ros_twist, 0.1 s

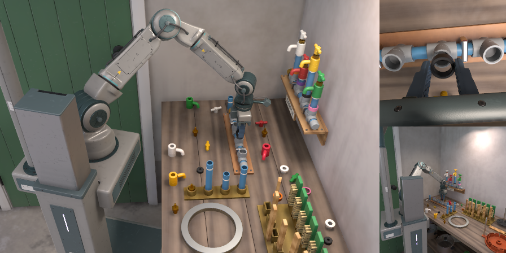R 332 -485 857, 0 0 -100, -96 -29 0, 32. Base. Camera -893 -564 1898, 75 17 -64, 23 -97 1

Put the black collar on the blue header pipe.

twist: {linear: {x: -0.002, y: -0.005, z: -0.037}, angular: {x: 0.00, y: 0.00, z: 0.00}}
gripper: {position: 0.000}
cmd_vel: {linear: {x: 0.000, y: 0.000}, angular: {z: 0.00}}
